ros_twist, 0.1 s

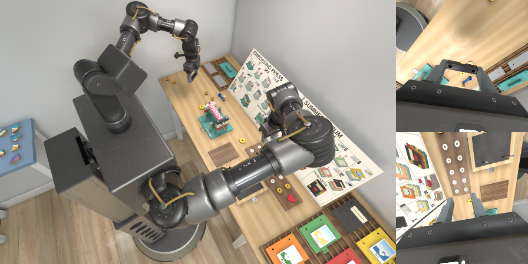R 570 -158 211, 0 0 -100, -99 12 0, 40. L 523 412 173, 0 0 -100, 87 49 0, 69. Base. Camera 68 -413 1027, 27 47 -84, 84 -54 -4

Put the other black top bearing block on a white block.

right_twist: {linear: {x: 0.000, y: 0.000, z: 0.000}, angular: {x: 0.00, y: 0.00, z: 0.00}}
right_gripper: {position: 0.040}
left_twist: {linear: {x: -0.006, y: -0.282, z: 0.053}, angular: {x: 0.02, y: -0.01, z: -1.12}}
left_gripper: {position: 0.059}
cmd_vel: {linear: {x: 0.000, y: 0.000}, angular: {z: 0.00}}
